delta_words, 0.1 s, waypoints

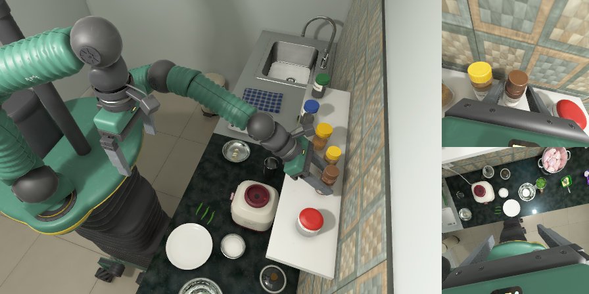R -186 492 380, 0 100 0, -30 0 -95, 110. L 301 676 406, 77 58 -27, -33 0 -94, 56. Camera 1221, 0 79 62, 100 0 0

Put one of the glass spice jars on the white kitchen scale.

R right 1 down 1 near 1 L right 0 tipaway 0 close 51
